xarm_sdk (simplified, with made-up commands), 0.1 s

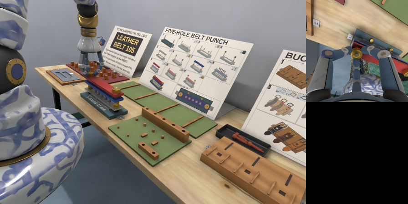R 404 288 113, 0 1 -100, -10 -100 -1, 27, tips 0 -22 146, 17 11 146, -21 10 146. Base. Camera 29 -448 386, 66 61 -44, 72 -69 10
arm.set_servo_cartesian([403.7, 288.1, 113.4, -179.6, 0.2, -5.6])
arm.set_gripper_position(164)
arm.move_thumb(0.0, -21.9, 145.9)
arm.move_index(17.3, 10.6, 145.9)
arm.move_middle(-20.6, 10.0, 145.9)
base.move(0.0, 0.0, 0.0)

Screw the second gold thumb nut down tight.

arm.set_servo_cartesian([404.1, 288.0, 112.8, -179.8, -0.1, 23.5])
arm.set_gripper_position(180)
arm.move_thumb(0.0, -23.1, 145.9)
arm.move_index(19.4, 11.1, 145.9)
arm.move_middle(-21.5, 10.6, 145.4)
base.move(0.1, -0.1, 0.0)
